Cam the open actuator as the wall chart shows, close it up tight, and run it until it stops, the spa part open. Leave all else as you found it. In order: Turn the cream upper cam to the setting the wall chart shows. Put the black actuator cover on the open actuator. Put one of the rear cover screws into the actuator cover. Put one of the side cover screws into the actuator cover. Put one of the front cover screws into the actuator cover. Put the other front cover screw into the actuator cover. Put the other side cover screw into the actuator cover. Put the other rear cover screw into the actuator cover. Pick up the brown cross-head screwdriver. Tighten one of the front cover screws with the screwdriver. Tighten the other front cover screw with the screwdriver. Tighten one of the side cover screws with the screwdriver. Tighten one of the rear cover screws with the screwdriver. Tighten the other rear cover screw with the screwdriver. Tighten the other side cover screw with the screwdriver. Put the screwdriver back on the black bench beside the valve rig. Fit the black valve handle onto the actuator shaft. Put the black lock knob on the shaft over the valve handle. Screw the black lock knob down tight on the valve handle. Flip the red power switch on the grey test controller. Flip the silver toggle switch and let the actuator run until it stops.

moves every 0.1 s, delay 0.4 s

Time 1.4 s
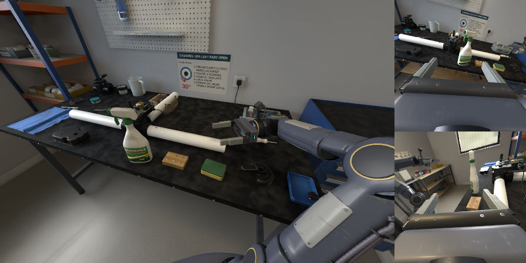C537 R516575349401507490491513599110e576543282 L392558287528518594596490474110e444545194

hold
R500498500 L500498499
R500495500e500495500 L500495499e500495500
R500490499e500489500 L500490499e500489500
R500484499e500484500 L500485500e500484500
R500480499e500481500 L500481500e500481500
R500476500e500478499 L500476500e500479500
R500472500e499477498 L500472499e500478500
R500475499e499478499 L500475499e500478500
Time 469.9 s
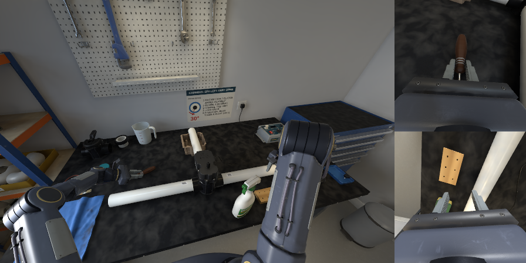C537 R600655359497600497445500583055e561552310 L412681382570557543552500414025e383600296

L501499499500500500525
hold
hold
L500499499501500500500
hold
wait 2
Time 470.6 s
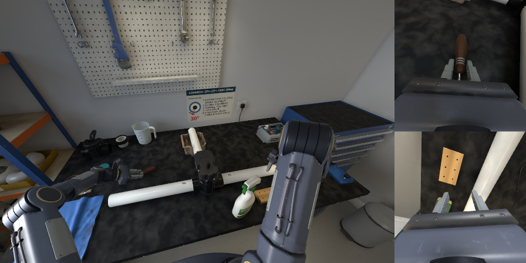C537 R600655359497600497445500583055e561552309 L412681382570557542552500414038e383600295

hold
L499498499
L496490497
L493479494
L488469491
L483463489
L475459484
L469459480
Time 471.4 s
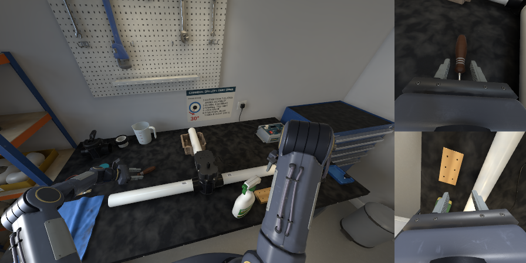C537 R600655359497600497445500583055e561552309 L411680381570557543552500414050e383599295

L464458477
L464459477
L464459477
L466461478
L471468482
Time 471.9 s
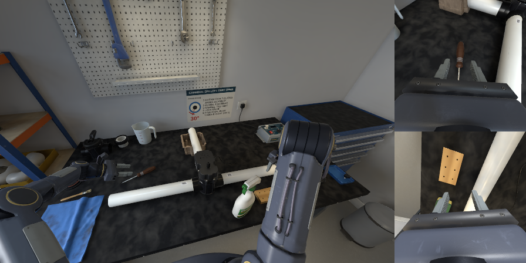C537 R600655359497600497445500583055e561552310 L398659374570557543552501415050e380584284

L480477487
L490487493
L497495497
hold
hold
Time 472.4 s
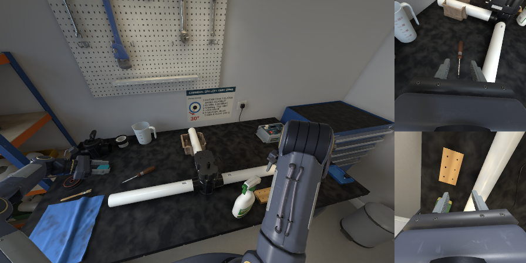C537 R600655359497600497445500583055e561552310 L382641365570557543552501415050e379578277

L501499499 B500497500
B500490500
B500478500
B499466499
B499455499
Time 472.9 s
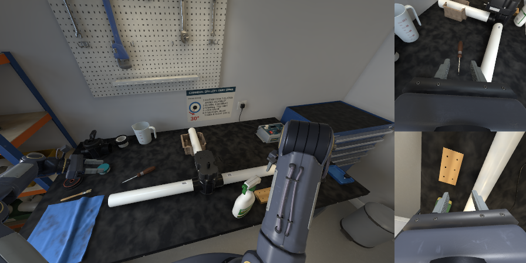C537 R600655359497600497445500583055e562552310 L380638363570557543552500414050e379577276

B499446499
B500439500
B499436499
B499432499
B499433499
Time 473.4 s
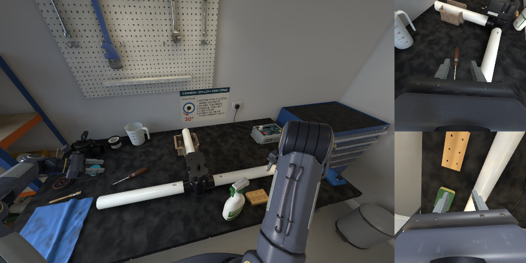C537 R600655359497600497445500583055e559552309 L380638363570557543552500414050e377577276

B499433499
B499437499
B499443499
B500451499
B500459500
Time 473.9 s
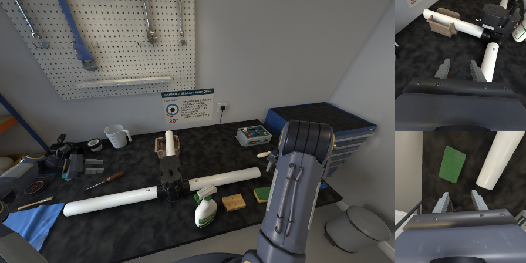C537 R600655359497600497445500583055e561552310 L380638363570557543552500414050e379577276

B500471500
B499483500
hold
hold
hold
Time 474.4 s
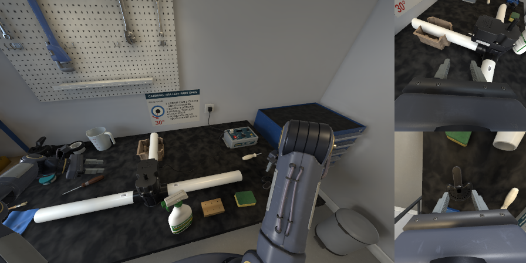C537 R599655359496600497445500583055e559552309 L379638363570557543552501414050e376577276

hold
hold
hold
hold
R501510499500500500481
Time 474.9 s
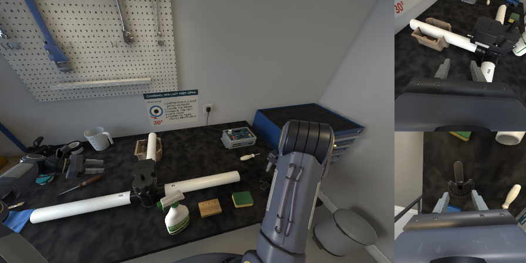C537 R600655359497600497445500583055e562552310 L380638363570557543552500414050e379577276

R502521500
R503531500
R503533500501500500500
R502531499
R501524499
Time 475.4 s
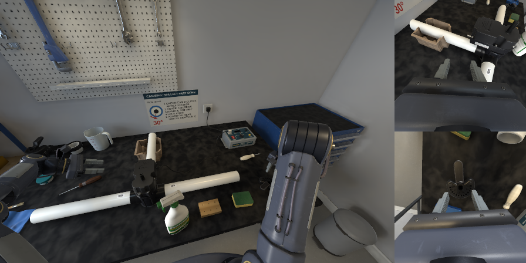C537 R600658359497600497445500583055e562552310 L380638363570557543552501414050e379577276

R500519499
R500513499
R500509499
R500506499
R500503499
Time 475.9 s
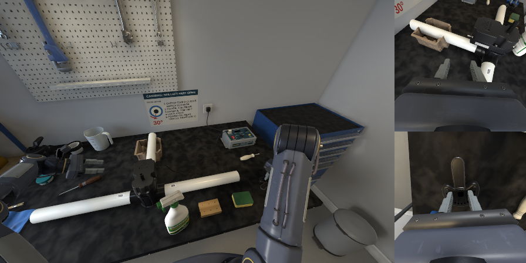C537 R601673359497600498445500583036e564560318 L380638363570557543552500414050e379577276

hold
hold
R500499500500500500464
hold
hold
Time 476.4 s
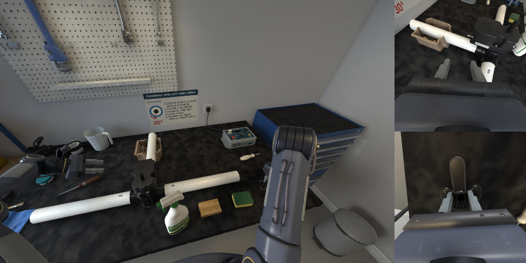C537 R601677359497600498445500583036e565562320 L380638363570557543552500414050e379577276

hold
hold
hold
hold
hold
R501484499
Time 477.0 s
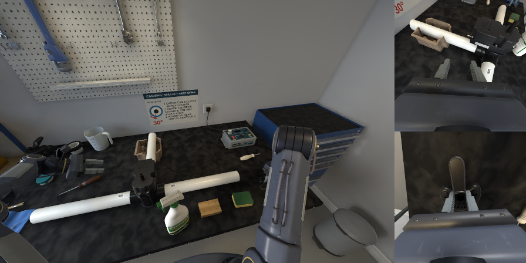C537 R601677359497600498445500583026e565562320 L380638363570557543552500414050e379577276

R501467499
R500451499
R499443499
R497437499
R492439498
R481444497500498500500
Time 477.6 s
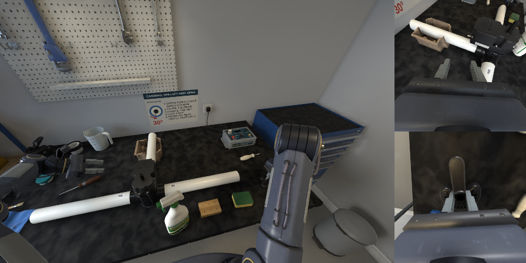C537 R601668359497600498445500583026e564559317 L380638363570557543552500414050e379577276

R470450496500493500500
R462462495500480500500
R456471495499466500500
R449479495499460500500
R444483494500460500500
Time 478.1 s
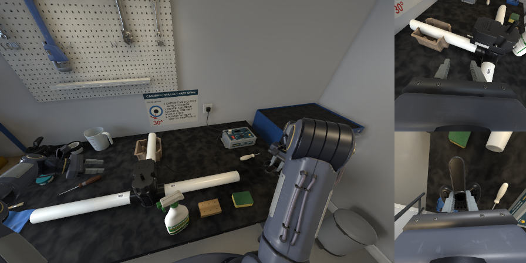C537 R595638359497600498443500582026e560546301 L380638363570557543552500414050e379577276

R442487493500462501500
R439489494500462501500
R440490494500464500500e490496495
R439490493500464500500
R440490493500464500500
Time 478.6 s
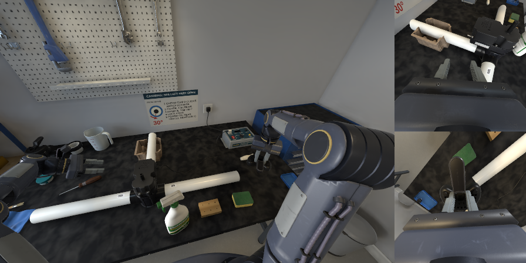C537 R566624356499600497404500527026e558538285 L380638363570557543552500414050e379577276

R441491494500464500500
R440491494499464501500
R441491494499465501500
R439491493500463501500
R439491491500462500500
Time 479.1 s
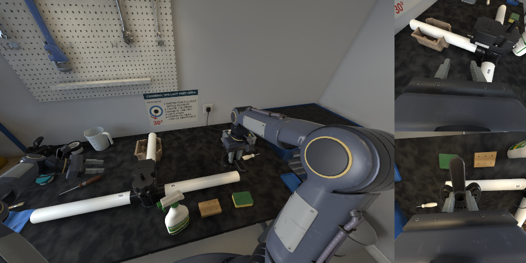C537 R537620354502600497405501468026e555537283 L380638363570557543552500414050e379577276

R442493488500462500500
R441494485500461501500
R442496481500464502500
R444497478500466502500
R447500474500467502500
